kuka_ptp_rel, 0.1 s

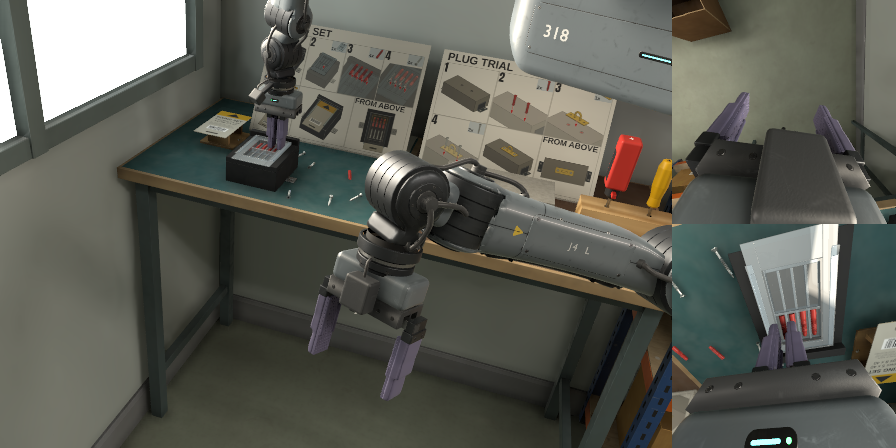R joints -6 106 -95 96 10 10 -112, -6 -675 76, 0 0 -100, 39 -92 0, 11. L joints 27 -5 -48 87 22 -100 26, 512 -45 165, 27 3 -96, 1 -100 -3, 94. Torso joints 542. Base. Camera 964 244 659, -69 -52 -51, -64 76 10

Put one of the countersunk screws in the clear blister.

R: PTP_REL {A1 -0.10, A2 0.97, A3 -0.04, A4 0.69, A5 0.13, A6 0.26, A7 -0.01}
L: PTP_REL {A1 0.01, A2 -0.06, A3 -0.01, A4 -0.06, A5 0.01, A6 0.03, A7 0.02}
